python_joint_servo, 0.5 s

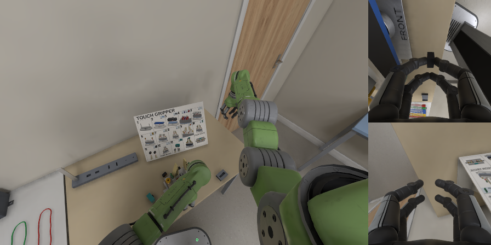R joints 21 60 27 1 146 106 35, 663 -422 201, 0 0 -100, -1 100 0, 22, tips 18 -19 146, 18 19 147, -18 19 146, -18 -19 146. L joints -54 -30 92 24 42 -131 123, 279 -40 67, -11 30 -95, -93 -37 0, 7, tips 18 13 145, 18 -10 145, -18 -4 146, -18 5 146. Torso joints 819. Base. Camera 113 -20 815, 66 -14 -74, -21 -98 0
right.servo_j([0.365, 1.056, 0.470, 0.014, 2.550, 1.857, 0.610])
right.gripper.move(0.022)
right.move_thumb(0.018, -0.019, 0.146)
right.move_index(0.018, 0.019, 0.147)
right.move_middle(-0.018, 0.019, 0.146)
right.move_ring(-0.018, -0.019, 0.146)
left.servo_j([-0.945, -0.525, 1.613, 0.413, 0.742, -2.281, 2.145])
left.gripper.move(0.007)
left.move_thumb(0.018, 0.013, 0.145)
left.move_index(0.018, -0.010, 0.145)
left.move_middle(-0.018, -0.004, 0.146)
left.move_ring(-0.018, 0.005, 0.146)
torso.move(0.819)
base.move(0.000, 0.000, 0.000)

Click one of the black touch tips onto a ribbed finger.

right.servo_j([0.366, 1.067, 0.448, 0.019, 2.552, 1.852, 0.611])
left.servo_j([-0.880, -0.798, 1.556, 1.123, 0.884, -2.656, 1.709])
left.gripper.move(0.000)
left.move_thumb(0.018, -0.010, 0.133)
left.move_index(0.018, 0.022, 0.126)
left.move_middle(-0.018, 0.030, 0.122)
left.move_ring(-0.018, -0.029, 0.122)
